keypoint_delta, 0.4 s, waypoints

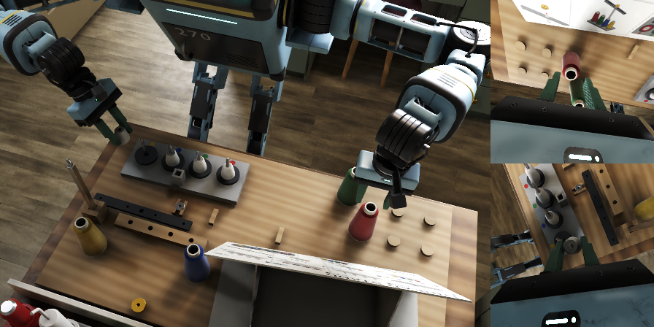R -286 823 670, 44 86 -24, -48 0 -88, 32. L 266 812 490, -2 100 0, -96 -2 28, 45. Base. Camera 966, 0 81 58, 100 0 0

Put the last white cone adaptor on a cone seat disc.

R534509522496500494507500511 L500500500 B500500500
